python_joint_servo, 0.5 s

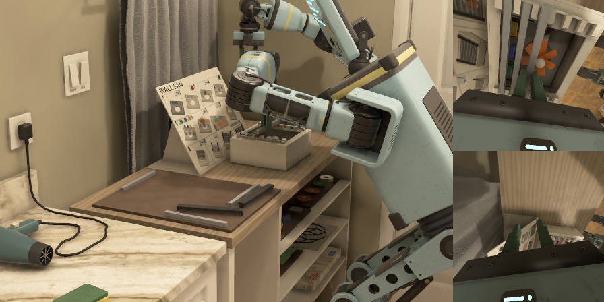R joints 156 29 -102 59 -68 107 -77, 611 -265 266, 1 0 -100, -96 -30 -1, 32. L joints 137 12 -86 98 104 -95 -7, 446 -13 118, -1 -1 -100, -100 7 1, 11. Torso joints 303. Base. Camera -333 2147 706, 38 -88 -28, -92 -39 0
right.servo_j([2.717, 0.502, -1.787, 1.023, -1.190, 1.864, -1.345])
right.gripper.move(0.032)
left.servo_j([2.387, 0.210, -1.495, 1.712, 1.818, -1.655, -0.120])
left.gripper.move(0.011)
torso.move(0.303)
base.move(0.000, 0.000, 0.000)

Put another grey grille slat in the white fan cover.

left.servo_j([2.368, 0.232, -1.486, 1.733, 1.805, -1.625, -0.121])
left.gripper.move(0.000)
